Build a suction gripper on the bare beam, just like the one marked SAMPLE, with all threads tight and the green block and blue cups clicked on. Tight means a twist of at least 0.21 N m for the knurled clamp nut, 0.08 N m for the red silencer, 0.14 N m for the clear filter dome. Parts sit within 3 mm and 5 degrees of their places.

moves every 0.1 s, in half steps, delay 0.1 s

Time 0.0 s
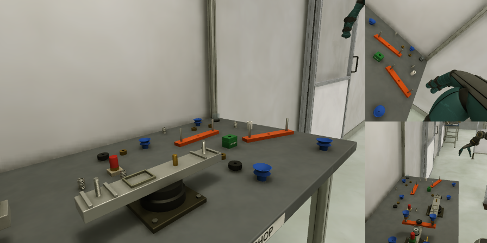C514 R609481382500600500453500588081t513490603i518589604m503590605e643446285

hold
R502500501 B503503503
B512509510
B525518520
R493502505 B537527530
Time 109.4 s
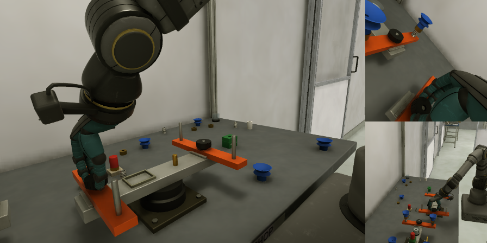C514 R464535322500600498442501582023t514522604i518557605m503558605e551450306

R501498506503644500500
R502498504501644498500
R502500504501644498500
R503500505501644498500
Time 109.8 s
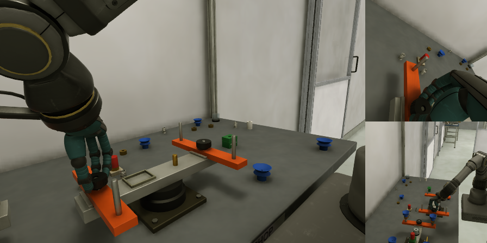C514 R464535323499600499519501598023t514521605i518556605m503557605e536460298

R503500502501632498500
R503500502501608498500
R503500502500576497500
R503500502498542499500
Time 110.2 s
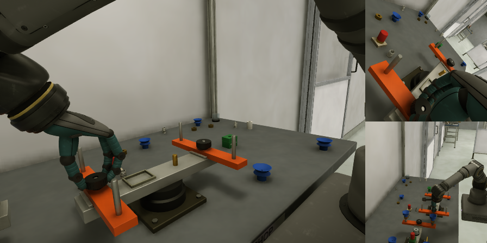C514 R464535323500600500575500566023t514521605i518556605m503557605e523471299

hold
R502498501500504500500
hold
Rt500516495
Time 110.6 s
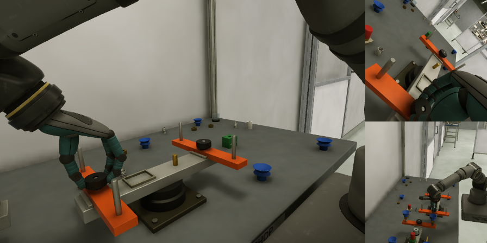C514 R464535323500600500580500559023t514521605i518556605m503557605e522473299

Rt500513496i499492498m500496498
Rt500505499i500497499m500498499
Rt500499500i500501500m500501500
Ri500501500m500501500
R502500501500494500500t500499500i500502500m500502500
R502500501500458500500t500498500i500502500m500502500
R502500501499414502500t500495500i500505500m500505500
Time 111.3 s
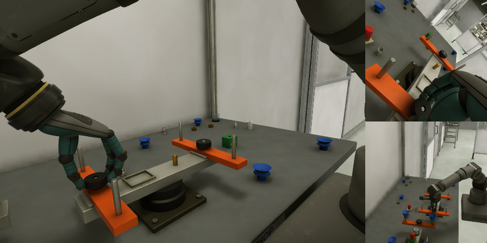C514 R464536323500600500577500563028t514518605i518559605m503559605e522472299

R500498500499378502500t499494500i500505500m500505500
R501496498500360500500t499496500i500505500m500504500
R501498498500354500500t499499500
R501498498502354501500
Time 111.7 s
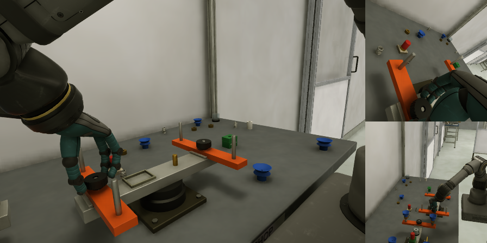C514 R464535323500600499517501598038t513513605i518564605m503564605e536460298

R501498498500354500500
R502498497500354500500
R502500497500358500500
R504500498499362502500
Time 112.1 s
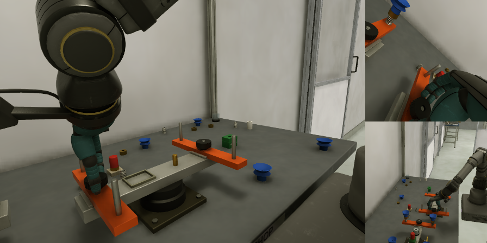C514 R465536323501600500440501580038t513514605i518565605m503564605e551450305

R503500500499380502500
R503498502499400502500
R500496503499418502500
R499496504499426502500e510500536
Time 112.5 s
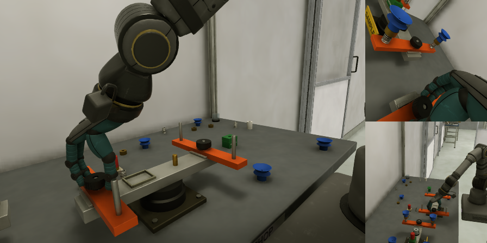C514 R465536322502600500405501531038t513514605i518565605m503564605e557448311

R501498506499428502500
R501498506499426502500
R500496503499422502500
R499496502498418503500
